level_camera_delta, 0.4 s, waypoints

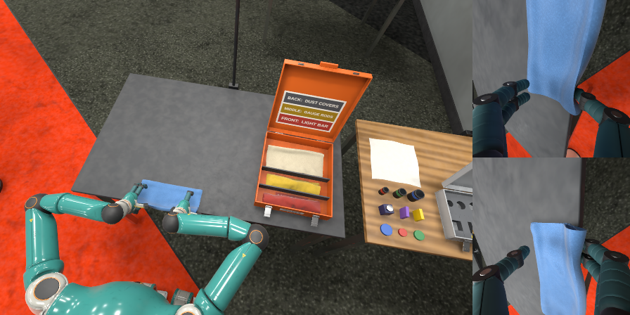R -158 1080 325, 12 82 56, -15 57 -81, 67, tips 0 -43 145, 12 42 147, -12 41 147. L -381 1083 355, 10 82 56, -14 57 -81, 68, tips 0 43 145, 12 -42 147, -12 -42 146. Base. Camera 1124, 4 89 46, 100 -5 0

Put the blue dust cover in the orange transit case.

R512499503500500500501t500500500i500500500m500501499 L490498508500500500499t500500500i500500500m500500500 B500500500
